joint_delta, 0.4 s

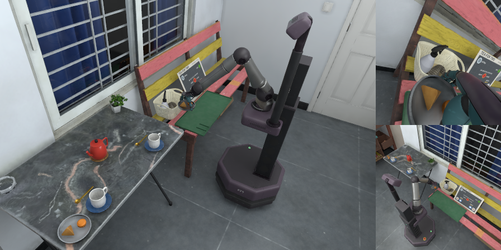R joints -42 40 -22 103 -44 25 97, 562 145 714, 0 0 -100, 86 -51 0, 96, tips 15 -23 117, 21 117 118, 4 117 120, -12 113 118, -28 108 100. Torso joints 500. Base. Camera -124 1572 1771, 33 -71 -62, -88 -46 7

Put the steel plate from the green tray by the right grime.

R453476580438510578445500t498503500i499491503m500494501r500495502l500500500 B500500500
